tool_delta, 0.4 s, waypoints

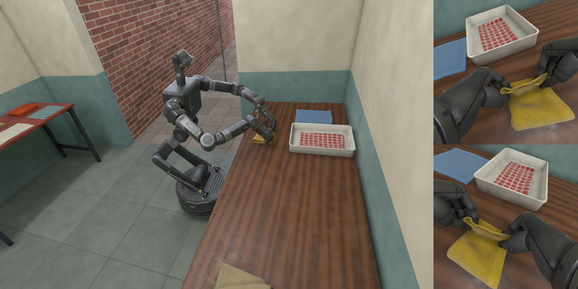R 221 952 1338, 1 91 41, 94 13 -31, 1, tips 16 33 126, 23 49 125, 4 50 125, -12 45 121, -28 49 109. L 250 949 1431, -23 91 -35, -94 -12 32, 0, tips 14 -43 123, 26 -55 126, 5 -56 125, -12 -49 122, -27 -51 110. Base. Camera 986, -8 58 81, 99 13 0

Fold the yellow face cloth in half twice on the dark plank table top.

R501502498500500500499t500508498i498504500m500503500r499508501l500506500 L500496500500500499500t501503501i496500499m499500500r500493500l500493500 B500500500
